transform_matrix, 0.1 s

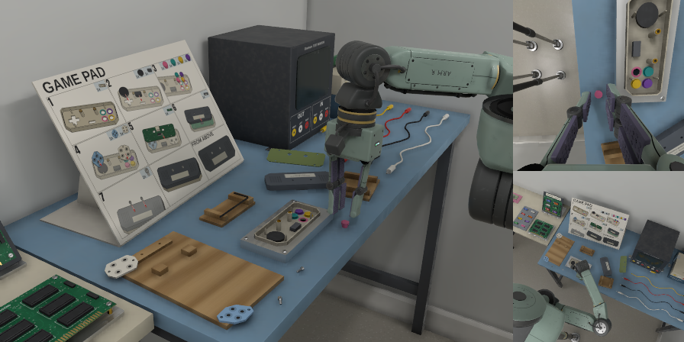R 504 -80 48, 0 8 -100, 100 -1 0, 23. Base. Camera 152 703 487, 52 -75 -41, -82 -57 0
matrix: 0.007 1.000 -0.001 0.504 0.997 -0.007 0.082 -0.080 0.082 -0.001 -0.997 0.048; gripper: 0.023
base: 0.000 0.000 0.000

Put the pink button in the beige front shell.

matrix: 0.007 1.000 0.002 0.504 0.996 -0.007 0.084 -0.078 0.084 0.002 -0.996 0.031
